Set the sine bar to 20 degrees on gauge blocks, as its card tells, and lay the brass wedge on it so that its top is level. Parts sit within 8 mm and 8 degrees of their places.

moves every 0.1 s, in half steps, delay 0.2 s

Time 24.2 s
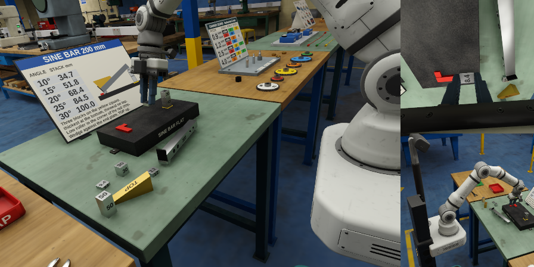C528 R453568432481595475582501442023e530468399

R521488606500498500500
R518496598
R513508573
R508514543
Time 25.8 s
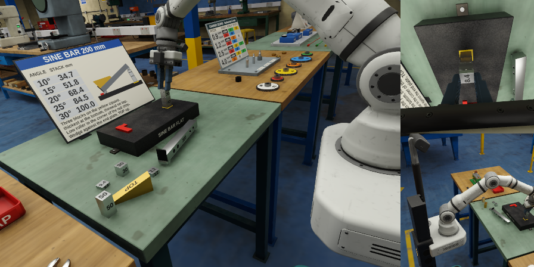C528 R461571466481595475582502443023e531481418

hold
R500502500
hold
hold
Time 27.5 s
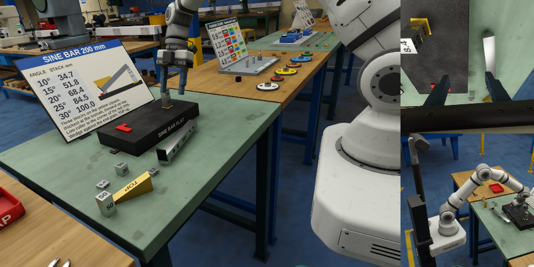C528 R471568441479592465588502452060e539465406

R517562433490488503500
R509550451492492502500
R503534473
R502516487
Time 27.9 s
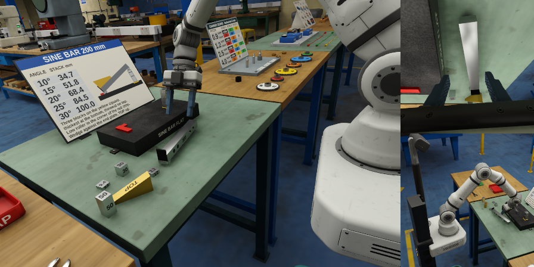C528 R476581424480588456592501462060e537466404

hold
R500500500
hold
hold
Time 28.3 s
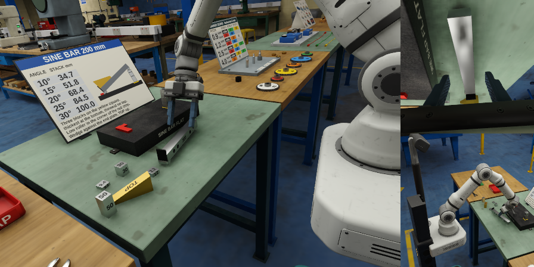C528 R476586420481587454593501463060e535467404

hold
R499510494
R498522488500498500484
R494536481
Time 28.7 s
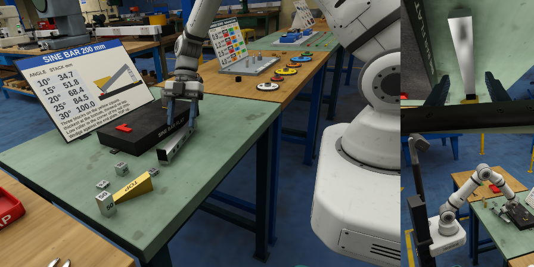C528 R476586420480587454593501463060e535467405

R492542477
R494536481
R495524487
R499510494
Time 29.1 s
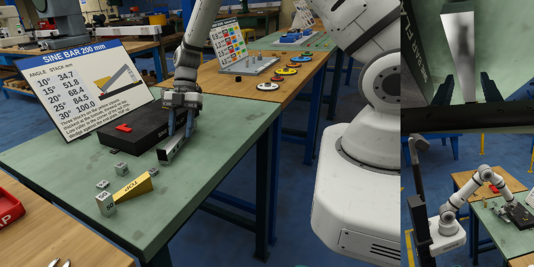C528 R475593417481587454593501464045e531470405

R501504497
hold
R500500500500500500460
R500500500500500500460
R500500500500500500460
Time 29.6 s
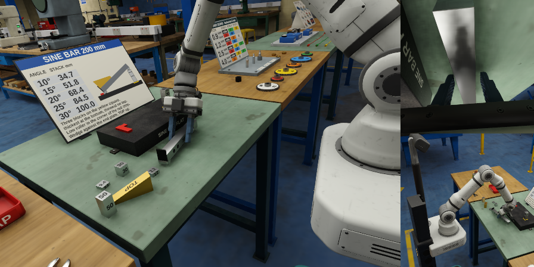C528 R474596415481587454593501464044e529472405

R500500500500500500463
hold
hold
hold
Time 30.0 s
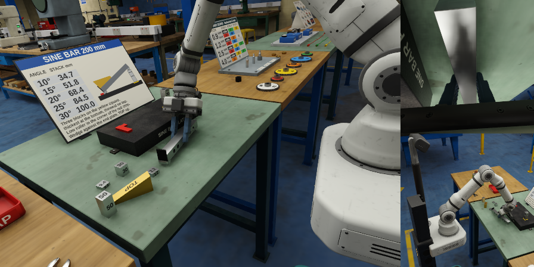C528 R474596415481587454593501464028e529472405

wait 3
R500486500
R500468500502500499500
R496440505504502500500
R492418511506506499500
R478406531511510496500
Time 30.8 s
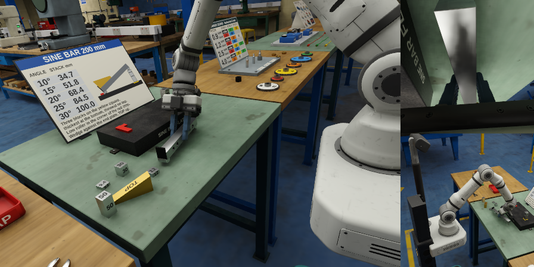C528 R474593415482587455593501463028e530471404

R464410550518512492500
R450424562520514491500
R441440570520516491500
R436454578520516491500
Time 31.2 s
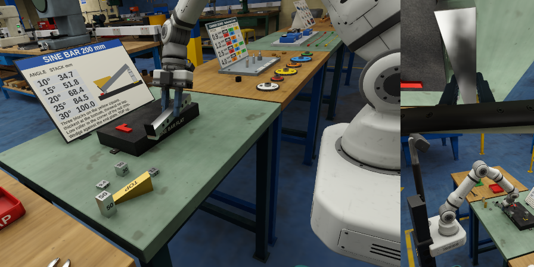C528 R468575423483593466590501456028e536463398

R435464580520516491500
R438476574517514490500
R446488563512510493500
R463504544507506496500
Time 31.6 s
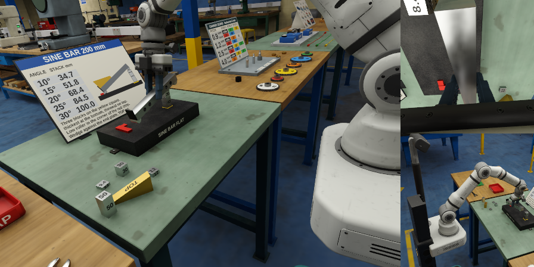C528 R455567439487598482584501446028e531467399

R482512524
R493506508
R498496501
hold
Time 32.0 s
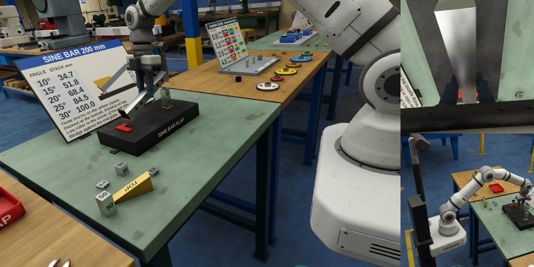C528 R448569447490599487582501443028e524476404

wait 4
R503490498
hold
hold
hold
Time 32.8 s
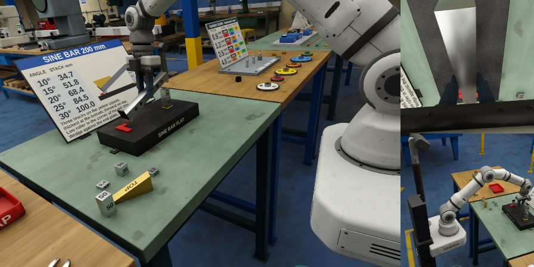C528 R448569447490599487582501443028e524476404

R501502502
R499510503
R498516501
R500514500
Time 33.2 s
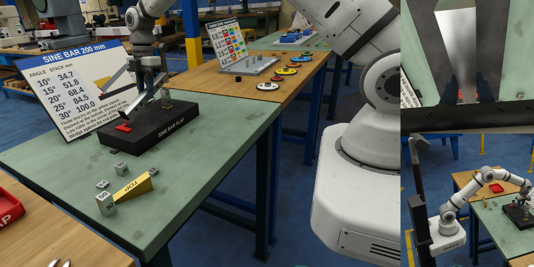C528 R448571447490599487582501443028e524476404

R499508498
R497500499
R497496499
R500496500
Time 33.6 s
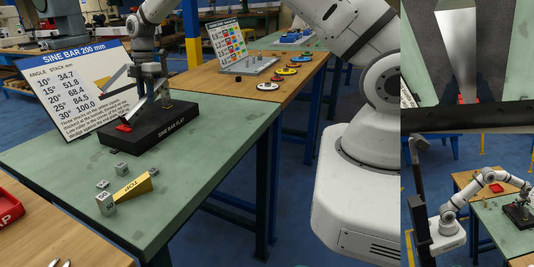C528 R447575447490599487582501443028e522478405

R502496499
R502502499500500500528
hold
hold
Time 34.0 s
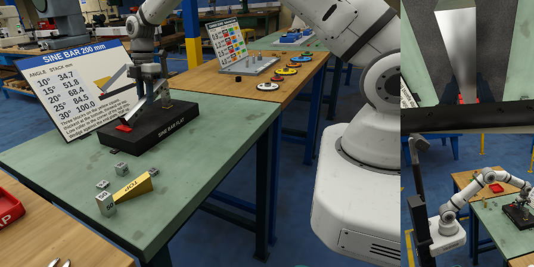C528 R447575447489598486582501443028e522479405

hold
R500502500
hold
hold
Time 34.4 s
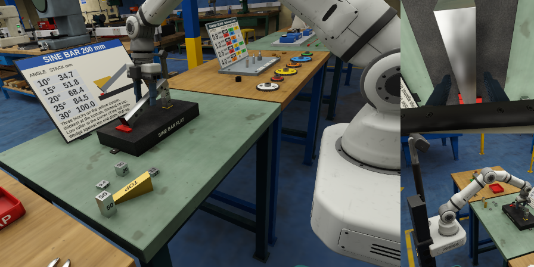C528 R447575447489598486582501443056e522479405

R502500499
hold
hold
hold
hold
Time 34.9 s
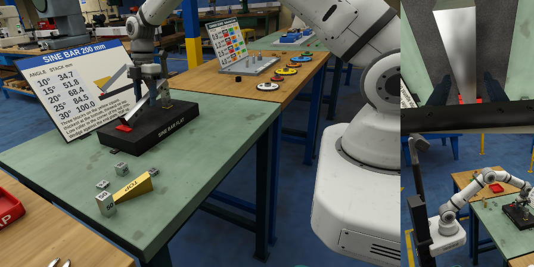C528 R447576447490599486582501443056e521479405

R499484498
R496468493
R483458470
R472460442500502500500
R470470418500508500500
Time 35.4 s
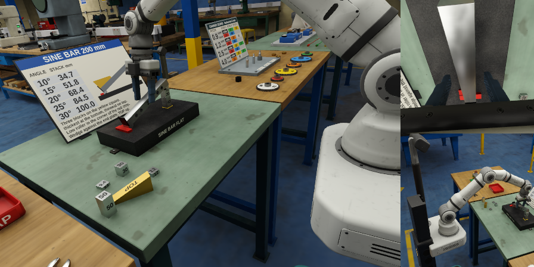C528 R446571446489599486582501443056e522478405

R475486404498512501500
R483496397497516504500
R491506395497520504500
R500512394497522502500
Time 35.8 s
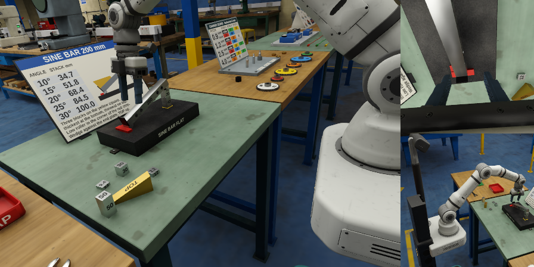C528 R441566431488598487579501439056e522473396

R507516398497522502500
R513520401497522502500
R519524400497522504500
R525528401497522504500
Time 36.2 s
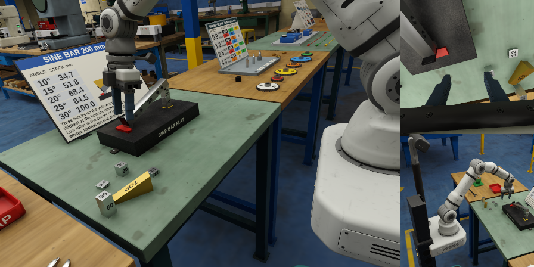C528 R440569406484598487567501426056e524466385

R529530405497522504500
R534534410497522502500
R538536412497520502500
R538540417497516504500
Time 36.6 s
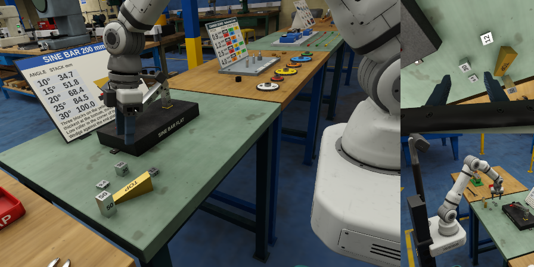C528 R445576385479597488554502416056e528461375

R537542427499512503500
R526538449498506501500
R515528469
R507516487
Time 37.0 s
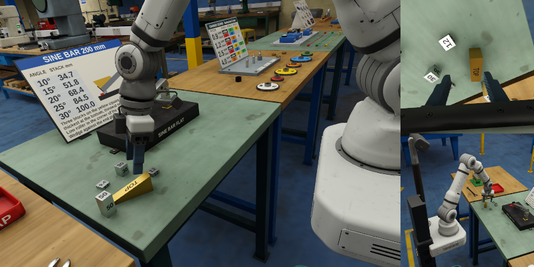C528 R453585368476597490544502410056e529459367

hold
R500500500500500500500
hold
hold
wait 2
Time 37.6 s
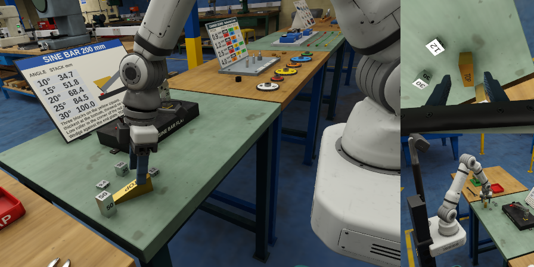C528 R454588365476596489544501410056e528460365

R498500501
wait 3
R496510497
R493522495500502500484
R490536494
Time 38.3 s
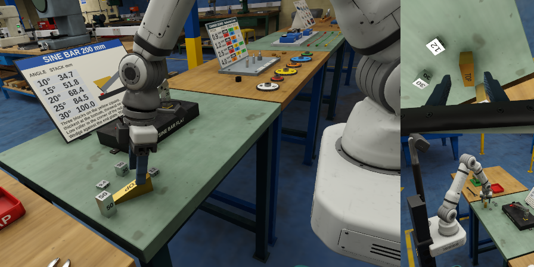C528 R454588365476596489544501410056e527460365

R490542494
R491536496
R494524497
R496510497
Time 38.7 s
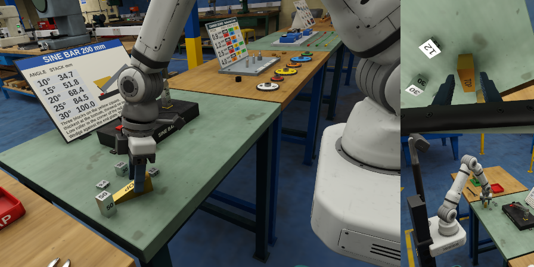C528 R452594364476596489543501410040e522464365

hold
R500500500
R503500501500500500460
hold
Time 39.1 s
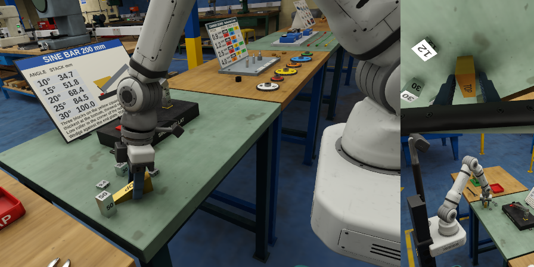C528 R451598364476596489543501410040e520466365

R500500500
hold
hold
hold
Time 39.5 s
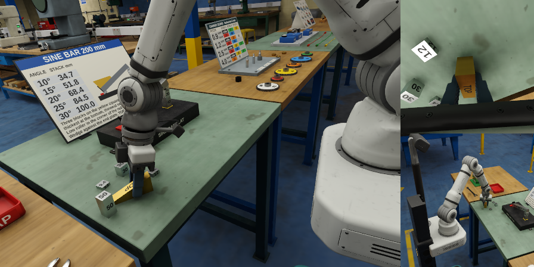C528 R451598364476596489543501410024e520466365

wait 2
R498484501
R498468508500504500500
R490448531499520503500
R484436553498538505500
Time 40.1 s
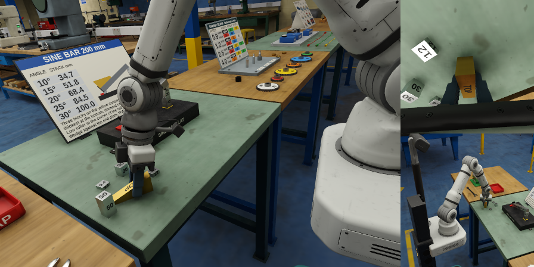C528 R451597364476597489544501410024e520466365

R480442562498556508500
R482458561498568508500
R483470555500570509500
R484472553502566508500
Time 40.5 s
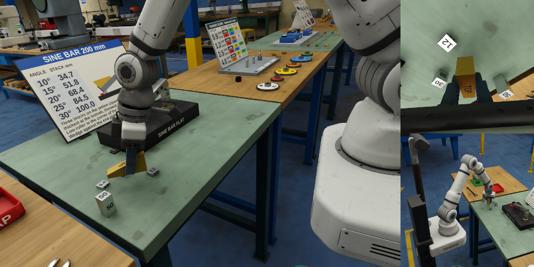C528 R448586373471595495519501402024e527461367

R486474549503562510500
R488476548503562510500
R487478551505566509500
R488476555507570508500
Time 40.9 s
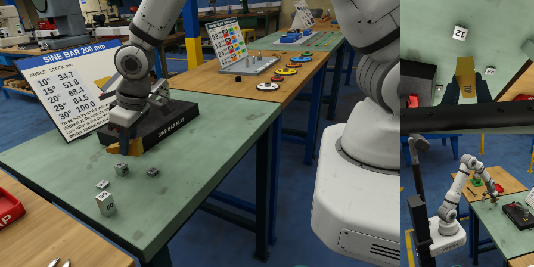C528 R445580385466594511470501405024e529459368

R488474560507576508500
R488474564508580507500
R489474566510582506500
R491476565512582505500
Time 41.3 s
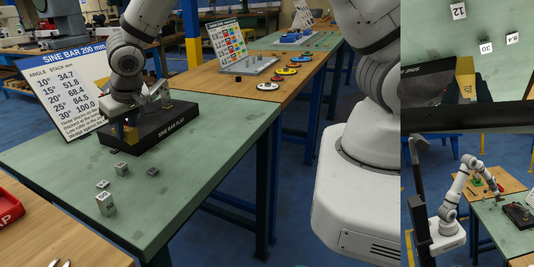C528 R442576397472591530427500432024e527460368

R492476564514582504500
R491476562514582501500
R491478562513582499500
R491480562512578498500
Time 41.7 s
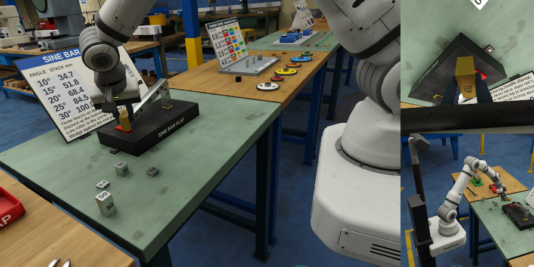C528 R440571411493587548401500486024e520467370

R491484565510568497500
R488488564508556498500
R490500552505534497500
R492510534502514499500
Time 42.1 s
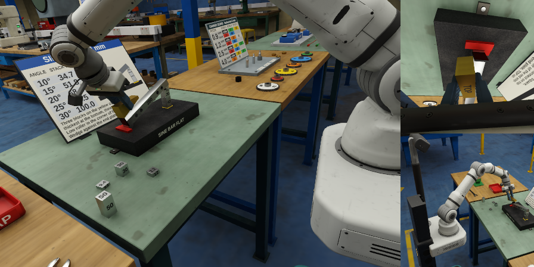C528 R438567425524583550409501542024e507481376

R497506515
hold
hold
hold
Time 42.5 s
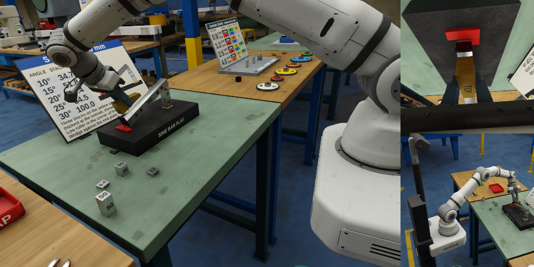C528 R437569433533582547417501556024e502490382

R502506499
R504516500501502502500
R505520502
R505516504501500502500
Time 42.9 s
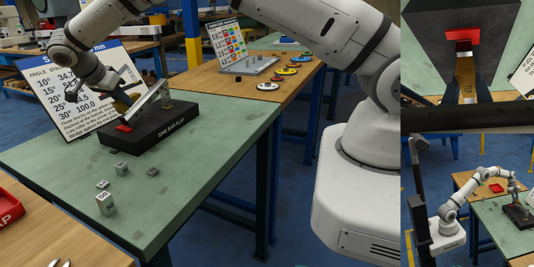C528 R437569433532582547417500556024e502490382

R503512501
R501506497
R500502496
R499500498
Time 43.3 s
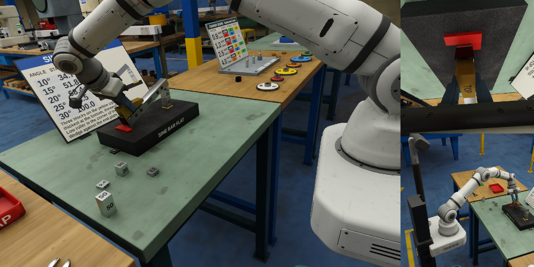C528 R438574434532582547418499557024e502491382

R500500500
R500502500500500500528
hold
hold
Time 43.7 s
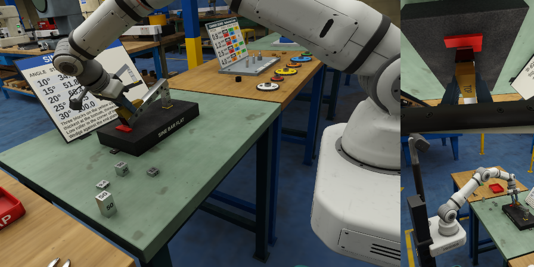C528 R437574433532582547418499557024e502491382

hold
R502500499
hold
hold
